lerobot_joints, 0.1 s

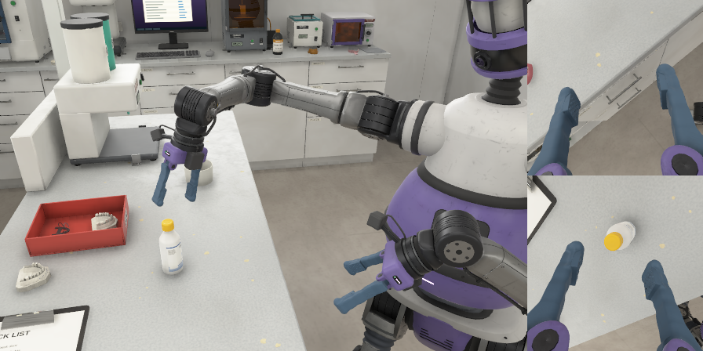R joints 122 73 -113 92 -94 86 118, 510 -530 198, 25 -16 -96, -95 17 -28, 70. L joints 56 8 -53 99 -122 73 -3, 489 -115 144, 22 -71 -67, -96 -30 -1, 90. Torso joints 263. Camera 1070 108 687, -72 -51 -47, -58 81 0
{"right_j1.pos": 121.9, "right_j2.pos": 73.3, "right_j3.pos": -113.1, "right_j4.pos": 91.6, "right_j5.pos": -93.9, "right_j6.pos": 86.1, "right_j7.pos": 117.8, "right_grip.pos": 70, "left_j1.pos": 56.2, "left_j2.pos": 8.0, "left_j3.pos": -53.1, "left_j4.pos": 98.7, "left_j5.pos": -121.7, "left_j6.pos": 73.0, "left_j7.pos": -2.9, "left_grip.pos": 90, "t1.pos": 263.4}

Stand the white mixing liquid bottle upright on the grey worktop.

{"right_j1.pos": 123.6, "right_j2.pos": 78.9, "right_j3.pos": -112.5, "right_j4.pos": 102.6, "right_j5.pos": -103.1, "right_j6.pos": 83.1, "right_j7.pos": 124.0, "right_grip.pos": 70, "left_j1.pos": 56.2, "left_j2.pos": 8.0, "left_j3.pos": -53.1, "left_j4.pos": 98.7, "left_j5.pos": -121.8, "left_j6.pos": 73.0, "left_j7.pos": -2.9, "left_grip.pos": 90, "t1.pos": 263.4}
